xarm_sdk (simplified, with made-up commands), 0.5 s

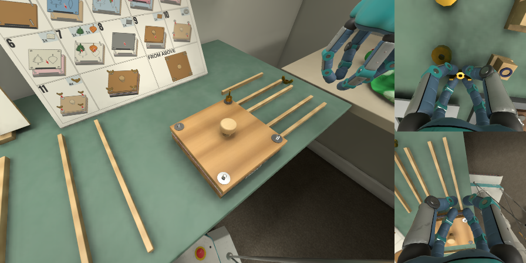R 291 -343 929, 0 0 -100, -75 66 0, 17, tips 0 -15 123, 15 0 123, 0 15 123, -15 0 123. L 221 761 812, 0 1 -100, -34 -94 -1, 14, tips 0 13 123, 14 0 123, 0 -14 123, -14 0 123. Base. Head -20 50. Camera 148 -27 1076, 60 -22 -77, -34 -94 0
right.set_servo_cartesian([290.7, -342.7, 928.5, -179.9, -0.2, -131.0])
right.set_gripper_position(113)
right.move_thumb(0.0, -15.0, 122.7)
right.move_index(15.0, 0.0, 123.2)
right.move_middle(0.0, 15.2, 123.0)
right.move_ring(-15.1, 0.0, 122.6)
left.set_servo_cartesian([220.5, 761.0, 812.3, -179.5, 0.0, -19.9])
left.set_gripper_position(91)
left.move_thumb(0.0, 13.4, 122.9)
left.move_index(13.9, 0.0, 122.9)
left.move_middle(0.0, -13.5, 123.1)
left.move_ring(-14.1, 0.0, 123.0)
base.move(0.0, 0.0, 0.0)
head.move(-20.0, 50.0)

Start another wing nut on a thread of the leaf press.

right.set_servo_cartesian([290.8, -342.5, 928.6, -179.9, -0.2, -131.0])
right.move_thumb(0.0, -14.5, 122.7)
right.move_index(14.8, 0.0, 123.2)
right.move_middle(0.0, 15.0, 123.0)
right.move_ring(-15.2, 0.0, 122.6)
left.set_servo_cartesian([219.6, 760.4, 811.2, -179.6, 0.1, -19.9])
left.set_gripper_position(0)
left.move_thumb(0.0, 6.9, 120.7)
left.move_index(6.3, 0.0, 120.1)
left.move_middle(0.0, -5.0, 119.3)
left.move_ring(-6.0, 0.0, 119.8)
